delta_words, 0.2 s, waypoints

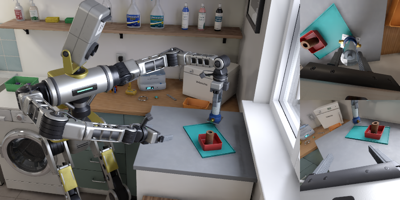R 44 753 1129, 63 39 67, 73 0 -68, 110. L 332 710 1330, 0 100 -1, 52 1 85, 46. Base. Camera 851, 0 46 89, 100 0 0

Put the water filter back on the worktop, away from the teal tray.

R right 0 tipaway 0 L right 46 down 6 away 27 tipaway 0 close 12 B500500500
